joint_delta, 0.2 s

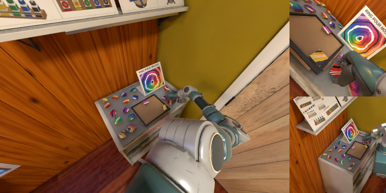R joints -42 40 49 82 85 -54 -51, 236 -609 888, 2 0 -100, 100 -3 2, 25, tips 15 18 125, 15 74 126, 6 44 74, -10 40 66, -21 39 60. Torso joints 839. Base. Head -53 49. Camera 97 -69 1558, 40 -52 -76, -80 -60 0

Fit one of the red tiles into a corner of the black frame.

R500500500500500500500485t500507498i501492498m500500497r500500497l500500498 B500500500 E500499
